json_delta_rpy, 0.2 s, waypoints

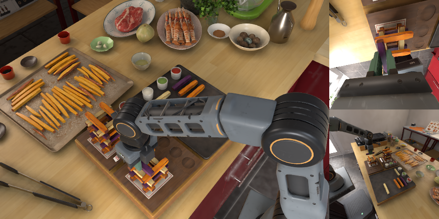R 470 48 182, 0 0 -100, -25 -97 0, 14. Camera 196 384 930, 31 -54 -78, -87 -49 -1

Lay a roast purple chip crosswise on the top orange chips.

{"arm": {"position": {"x": 0.3, "y": 0.4, "z": -0.6}, "rotation": {"roll": 0.4, "pitch": -0.3, "yaw": 0.0}, "grip": 0.13}}
